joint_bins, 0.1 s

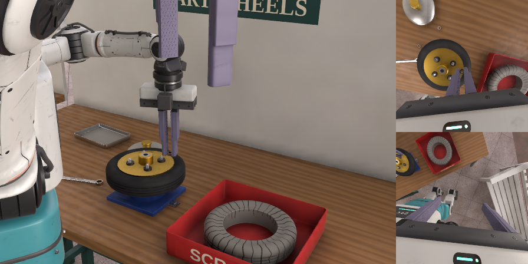R joints -2 138 47 93 148 -115 40, 280 -277 492, 0 0 -100, 0 -100 0, 128. L joints 91 44 -84 106 91 -95 116, 447 190 142, 1 0 -100, 81 -59 1, 12. Torso joints 363. Base. Camera 53 -747 620, 41 82 -39, 90 -44 1

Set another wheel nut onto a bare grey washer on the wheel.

128 128 128 128 128 128 128 255 127 135 129 143 129 128 167 0 128 128 128 128
